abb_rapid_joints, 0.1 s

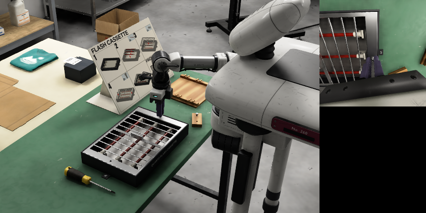R joints 83 99 -78 124 -77 94 -152, 605 -129 71, 1 0 -100, 26 -97 0, 10. Torso joints 575. Base. Camera -221 1034 1020, 49 -68 -54, -81 -58 0
MoveAbsJ [82.9,98.9,-78.4,124.4,-76.5,94.1,-151.9], vmax, fine, tool0;
g_MoveTo 9.5;
Set_torso [574.8];
Set_base [0.0,0.0,0.0];

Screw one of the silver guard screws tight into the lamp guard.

MoveAbsJ [82.8,99.1,-78.1,124.2,-76.1,94.3,-151.9], vmax, fine, tool0;
g_MoveTo 0.0;
Set_base [0.0,-0.1,0.0];
